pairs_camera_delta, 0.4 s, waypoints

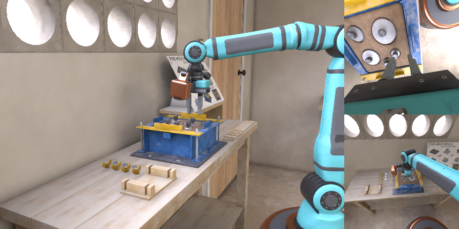R 86 -13 1165, 1 98 19, 88 8 -46, 33. Camera 385, -1 -98 -20

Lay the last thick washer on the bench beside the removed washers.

position x=+107 y=-11 z=+101 rotation rx=+0.3 ry=+0.0 rz=-0.1
